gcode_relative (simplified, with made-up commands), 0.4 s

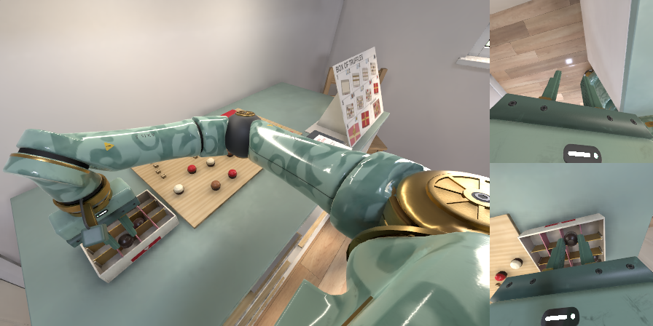R 505 -25 863, 1 0 -100, -8 100 0, 25. L 550 311 888, 0 -1 -100, -45 -89 1, 38. Base. Head -46 42. Camera 188 -61 1238, 51 -54 -66, -72 -69 0

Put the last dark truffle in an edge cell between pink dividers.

T1 G91 G1 X0.0 Y0.5 Z-15.6 A0.0 B0.0 C0.0 S22.0
